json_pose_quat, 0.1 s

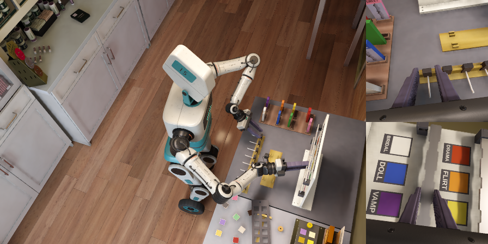R 691 -113 181, 95 30 0, 0 0 100, 27. L 420 107 68, 66 -9 -74, -12 -99 1, 36. Base. Camera 462 -985 1897, -24 50 -83, 96 25 -13
{"right": {"position": [0.691, -0.113, 0.181], "rotation": [0.418, 0.420, 0.569, 0.571], "gripper": 0.027}, "left": {"position": [0.420, 0.107, 0.068], "rotation": [0.028, 0.932, -0.056, 0.357], "gripper": 0.036}, "base": [0.000, 0.000, 0.000]}

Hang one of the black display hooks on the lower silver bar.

{"right": {"position": [0.691, -0.113, 0.172], "rotation": [0.418, 0.420, 0.568, 0.571], "gripper": 0.018}, "left": {"position": [0.425, 0.106, 0.055], "rotation": [0.026, 0.931, -0.057, 0.358]}}
